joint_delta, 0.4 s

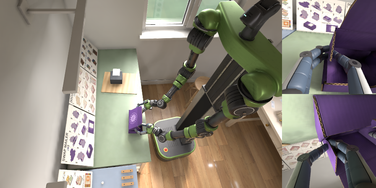R joints -32 -16 74 -78 -59 16, 464 -147 82, 91 14 -40, -7 98 18, 0, tips 0 -8 144, 12 7 146, -12 5 146. L joints -18 -3 49 127 -48 -45, 506 23 83, 95 -24 -21, -24 -97 4, 0, tips 0 9 144, 12 -5 145, -12 -6 145. Torso joints 823. Base. Camera 659 457 1387, -18 -50 -85, -97 24 6

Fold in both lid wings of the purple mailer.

R499502487480503521501t500515493i500485492m500484491 L499509477514490475500t500485492i500516492m500512495 B500500500
